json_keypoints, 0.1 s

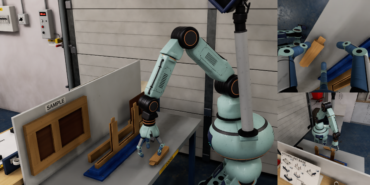R 357 266 75, 1 -3 -100, 98 -20 2, 78, tips 0 -47 146, 40 24 146, -41 24 147. Base. Camera 135 1544 839, 19 -92 -33, -98 -19 -4
{"arm": {"points": [355.9, 269.4, 194.9, 309.2, 275.7, 74.1, 405.4, 256.3, 75.8], "thumb": [0.0, -47.1, 146.4], "index": [40.4, 23.7, 146.2], "middle": [-41.0, 23.7, 146.6]}, "base": [0.0, 0.0, 0.000]}

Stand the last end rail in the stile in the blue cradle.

{"arm": {"points": [355.3, 267.0, 191.3, 308.6, 280.4, 71.1, 403.1, 253.4, 71.5], "thumb": [0.0, -47.3, 146.5], "index": [40.7, 23.7, 146.3], "middle": [-41.2, 24.0, 146.6]}, "base": [-0.2, 0.1, 0.000]}
